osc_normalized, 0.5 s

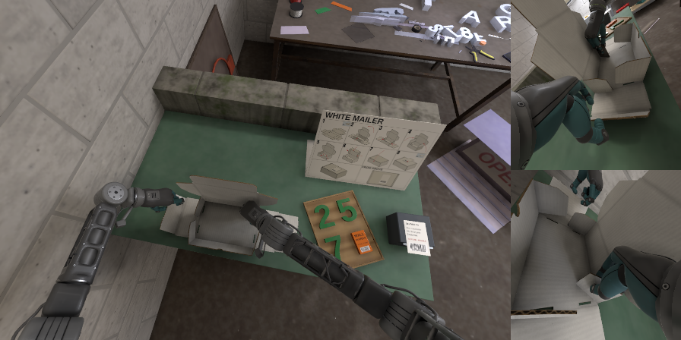R 403 -3 903, 19 -5 -98, 72 68 11, 0, tips 14 40 124, 17 51 125, 7 45 63, -10 42 54. L 459 298 920, 1 -5 -100, -19 98 -5, 22, tips 20 -22 105, 16 -74 108, 6 -44 75, -10 -40 66. Base. Head -5 66. Camera 220 -5 1737, 41 -4 -91, -9 -100 0

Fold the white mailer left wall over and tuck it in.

[0.000, 0.000, 0.000, 0.000, 0.000, 0.000, 1.00, 0.000, 0.000, 0.000, 0.000, 0.000, 0.000, 0.000, 0.000, 0.000, 0.000, 0.000, 0.000, -0.043, -0.161, -0.005, 0.122, 0.025, 0.002, 0.54, -0.018, 0.017, 0.014, 0.000, 0.000, 0.000, 0.000, 0.000, 0.000, 0.000, 0.000, 0.000, 0.000, 0.000, 0.000, 0.000, 0.000]
